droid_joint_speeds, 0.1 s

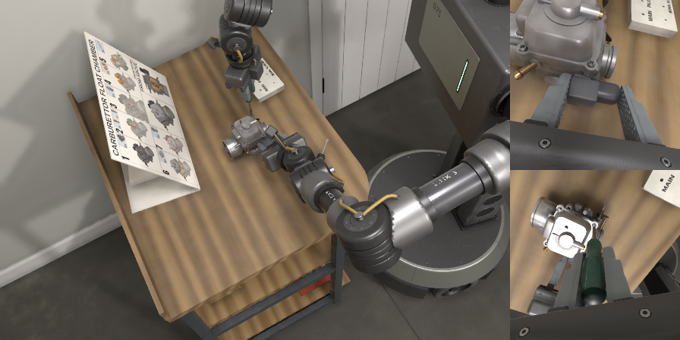R joints 122 15 -126 97 -60 27 27, 547 -162 968, 0 0 -100, -61 -79 0, 18. L joints 85 17 -118 100 -6 -10 -94, 523 -86 834, 19 -79 -57, -97 -24 0, 50. Torso joints 671. Base. Camera 623 654 1989, -3 -50 -86, -96 26 -12

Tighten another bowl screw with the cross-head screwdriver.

[0.02, -0.01, -0.02, 0.06, -0.03, -0.05, -2.04, 0.93, -0.01, 0.00, 0.00, -0.01, 0.01, 0.00, -0.01, 0.63, 0.005, 0.000, 0.000, 0.00]
